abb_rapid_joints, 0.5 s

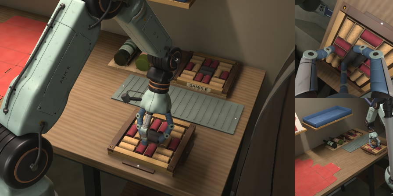R joints 28 32 107 -4 54 -16, 328 -213 55, -34 6 -94, 93 -16 -34, 54, tips 0 -35 147, 31 18 147, -31 18 147. Torso joints 292. Base. Camera -543 -395 915, 76 17 -62, 24 -97 3
MoveAbsJ [28.0,31.6,107.3,-3.7,54.1,-15.7], vmax, fine, tool0;
g_MoveTo 54.4;
Set_thumb [0.0,-34.6,146.8];
Set_index [30.6,17.7,146.8];
Set_middle [-30.9,17.8,147.2];
Set_torso [292.3];
Set_base [0.0,0.0,0.0];

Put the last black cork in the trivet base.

MoveAbsJ [28.0,32.1,107.3,-3.7,53.5,-15.6], vmax, fine, tool0;
g_MoveTo 67.0;
Set_thumb [0.0,-41.5,146.8];
Set_index [35.9,21.3,146.4];
Set_middle [-35.9,21.3,146.7];
Set_base [0.0,-0.2,0.0];
